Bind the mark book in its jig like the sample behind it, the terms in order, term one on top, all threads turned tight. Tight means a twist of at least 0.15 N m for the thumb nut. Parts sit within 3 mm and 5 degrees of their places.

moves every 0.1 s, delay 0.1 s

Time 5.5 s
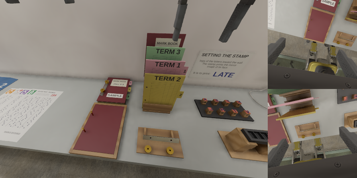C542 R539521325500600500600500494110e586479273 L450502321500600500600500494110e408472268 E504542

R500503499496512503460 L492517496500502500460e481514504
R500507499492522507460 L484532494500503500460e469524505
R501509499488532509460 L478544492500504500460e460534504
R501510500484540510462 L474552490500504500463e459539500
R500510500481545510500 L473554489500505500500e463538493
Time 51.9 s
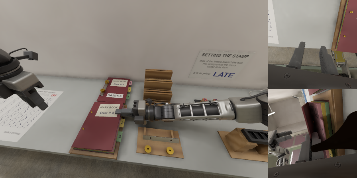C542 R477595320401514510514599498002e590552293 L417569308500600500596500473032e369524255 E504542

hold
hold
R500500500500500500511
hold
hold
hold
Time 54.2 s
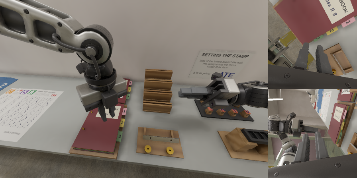C542 R537557315401506511509593536013e624529252 L479572299494599491576510565017e412491294 E504542

R556469503517499501500 L554515503490473506500e561512522
R552470503516499501500 L552516505489473507500e557519519
R547473503514499501500 L551517506488474507500e553525515
R534480503511499501500 L550519505487475507500e550530512
R521488502507500501500 L548522503488477506500
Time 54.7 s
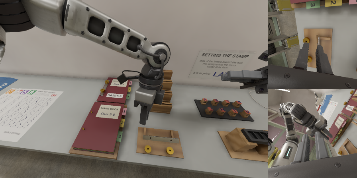C542 R565541316400501510507579561013e627530240 L508581301492594466533535588017e445498306 E504542

R509494501 L539529500491482505500
L527535496495488503500
L514530495498493501500
L505520496
L501510499
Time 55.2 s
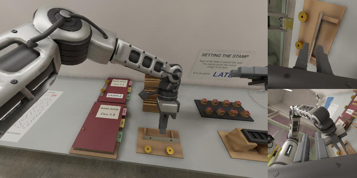C542 R568539316400500510506577564013e627530240 L523596299495588453508547588017e463515309 E504542

hold
hold
hold
L499503498
L499507495
L499510493
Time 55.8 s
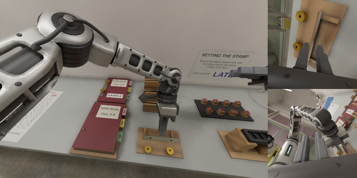C542 R568539317400500510506577564013e627530240 L523599299495588454509547588017e463517309 E504542

L500511493
L499510494
L499508495
L500505497
hold
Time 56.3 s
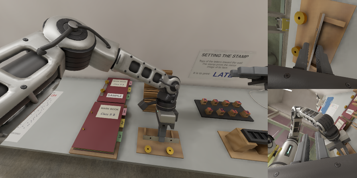C542 R568539317400500510506577564013e627530240 L523604295495588454509547588017e464519310 E504542

hold
hold
L500499500499500500483
hold
L500500500500500500500
hold
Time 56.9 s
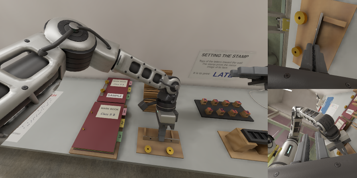C542 R568539317400500510506577564013e627530240 L523604295496588453509547588004e464520310 E504542

hold
hold
L500495501
L500491502
L500491506
L501494509
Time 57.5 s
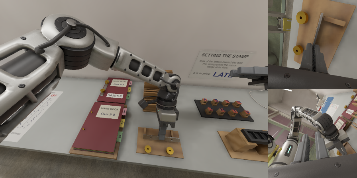C542 R568539317400500510506577564013e627530240 L523601296495588453509547588004e463518310 E504542

L501498509
L501503505
hold
hold
hold
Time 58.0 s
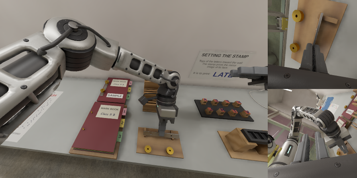C542 R568539317400500510506577564013e627530240 L523601299495588453509547588004e464519310 E504542

L500500500500500500537
hold
hold
hold
hold
hold
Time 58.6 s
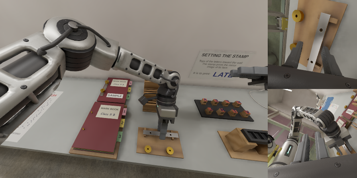C542 R568539317400500510506577564013e627530240 L523601299495588453509547588041e464519310 E504542

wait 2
L500501500504500499500
L500502501509500499500
L499503501515500499500
L499505502520500498500e501476493
L500504502522500498500e501480493
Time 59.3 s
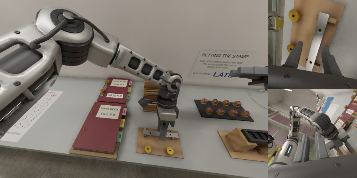C542 R568539317400500510506577564013e627530240 L523602299497594465509535593041e464514308 E504542

L501503502521500498500e503483493
L501502501517500498500e502490496
L500502501512500498500e501496498
L500501501
hold
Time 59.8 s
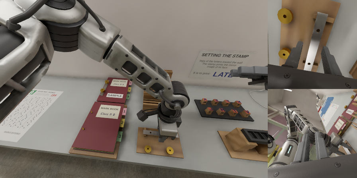C542 R568539317400500510506577564013e627530240 L523604300500600500510500599041e465506306 E504542

hold
hold
L500500500500500500460
hold
hold
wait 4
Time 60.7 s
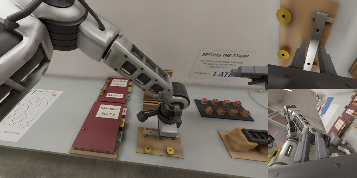C542 R568539317400500510506577564013e627530240 L523603300500600500510500600017e465506306 E504542

hold
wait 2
L500492500
L499482500500501500500
L494471501500505500500
L486465503500511501500
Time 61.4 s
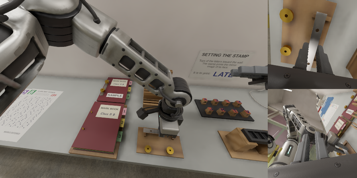C542 R568539317400500510506577564013e627530240 L523598300500600500512500599017e463504305 E504542

L471473506500522501500
L458486507500532500500
R500500501 L451495509500538500500
L450499509500540501500
L450502509500540501500e450503498
